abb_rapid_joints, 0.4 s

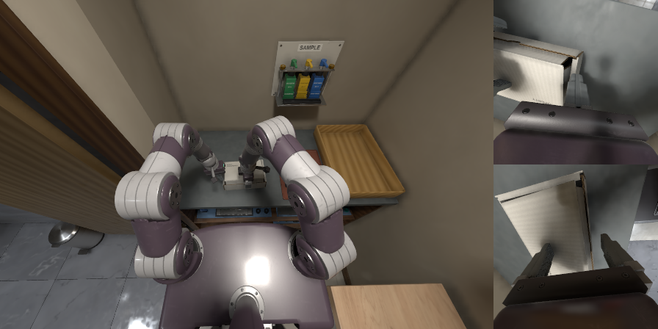R joints -27 37 37 86 -18 12 -49, 438 -16 944, 16 1 -99, -98 -5 -16, 91. L joints -2 33 51 72 31 26 -24, 449 123 930, 1 -22 -97, -4 97 -22, 0. Torso joints 846. Base. Camera 12 -2 1710, 55 -1 -83, -2 -100 0
T_ROB_R: MoveAbsJ [-26.6,36.6,37.5,86.1,-18.4,11.6,-48.8], vmax, fine, tool0;
T_ROB_R: g_MoveTo 90.7;
T_ROB_L: MoveAbsJ [-2.4,33.2,51.3,72.3,31.0,25.5,-23.5], vmax, fine, tool0;
T_ROB_L: g_MoveTo 0.0;
Set_torso [846.4];
Set_base [0.0,0.0,0.0];

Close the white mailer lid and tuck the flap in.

T_ROB_R: MoveAbsJ [-25.6,41.4,32.5,85.7,-7.2,15.3,-60.7], vmax, fine, tool0;
T_ROB_R: g_MoveTo 90.1;
T_ROB_L: MoveAbsJ [-2.5,34.2,51.0,71.9,30.5,25.4,-22.8], vmax, fine, tool0;
Set_base [-0.1,-0.1,0.0];
